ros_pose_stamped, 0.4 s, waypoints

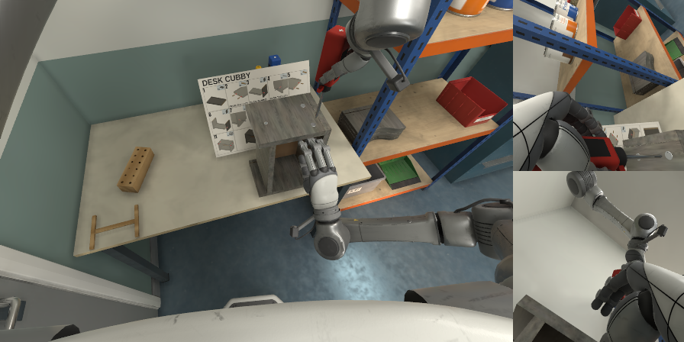R 493 -162 1094, 99 17 0, 0 0 100, 45, tips 14 20 134, 25 81 136, 7 82 135, -11 82 131. L 574 -215 1260, 38 37 -84, -66 75 3, 35, tips 14 -24 134, 25 -76 136, 6 -76 135, -10 -75 131. Base. Head -5 56. Camera 127 -10 1573, 56 -5 -83, -9 -100 0
right_pose: {position: {x: 0.4932, y: -0.1622, z: 1.0937}, orientation: {x: 0.455, y: 0.540, z: 0.542, w: 0.456}}
right_gripper: {position: 0.0455}
right_thumb: {thumb_x: 0.0135, thumb_y: 0.0199, thumb_z: 0.1342}
right_index: {index_x: 0.0249, index_y: 0.0813, index_z: 0.1355}
right_middle: {middle_x: 0.0066, middle_y: 0.0818, middle_z: 0.1353}
right_ring: {ring_x: -0.0113, ring_y: 0.0821, ring_z: 0.1314}
left_pose: {position: {x: 0.5742, y: -0.2155, z: 1.2599}, orientation: {x: -0.338, y: 0.899, z: 0.111, w: 0.255}}
left_gripper: {position: 0.0354}
left_thumb: {thumb_x: 0.0143, thumb_y: -0.0242, thumb_z: 0.1336}
left_index: {index_x: 0.0245, index_y: -0.0759, index_z: 0.1358}
left_middle: {middle_x: 0.0064, middle_y: -0.0757, middle_z: 0.1347}
left_ring: {ring_x: -0.0101, ring_y: -0.0752, ring_z: 0.1311}
base: {forward: 0.0000, left: 0.0000, turn_left: 0.000}
head: {pan: -0.089, tilt: 0.976}

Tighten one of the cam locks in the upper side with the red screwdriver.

right_pose: {position: {x: 0.4933, y: -0.1615, z: 1.0938}, orientation: {x: 0.455, y: 0.540, z: 0.542, w: 0.456}}
right_thumb: {thumb_x: 0.0133, thumb_y: 0.0198, thumb_z: 0.1341}
right_index: {index_x: 0.0249, index_y: 0.0811, index_z: 0.1355}
right_middle: {middle_x: 0.0063, middle_y: 0.0823, middle_z: 0.1353}
right_ring: {ring_x: -0.0113, ring_y: 0.0820, ring_z: 0.1314}
left_pose: {position: {x: 0.5743, y: -0.2131, z: 1.2609}, orientation: {x: -0.339, y: 0.899, z: 0.109, w: 0.256}}
left_gripper: {position: 0.0203}
left_thumb: {thumb_x: 0.0273, thumb_y: -0.0752, thumb_z: 0.1086}
left_index: {index_x: 0.0220, index_y: -0.0470, index_z: 0.1257}
left_middle: {middle_x: 0.0061, middle_y: -0.0616, middle_z: 0.1296}
left_ring: {ring_x: -0.0102, ring_y: -0.0670, ring_z: 0.1290}
base: {forward: 0.0000, left: -0.0001, turn_left: 0.000}
